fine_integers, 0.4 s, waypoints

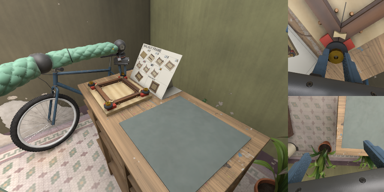R 677 -418 482, 0 0 -100, 0 100 0, 110. L 972 474 72, 0 0 -100, -46 89 0, 29. Base. Camera 284 -330 519, 64 55 -54, 64 -77 -3
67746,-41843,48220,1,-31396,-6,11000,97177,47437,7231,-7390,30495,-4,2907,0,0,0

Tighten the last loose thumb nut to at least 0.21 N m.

67740,-41854,48219,1,-31398,-3,11000,97162,47471,7293,-5175,30956,2,4407,0,-3,-4
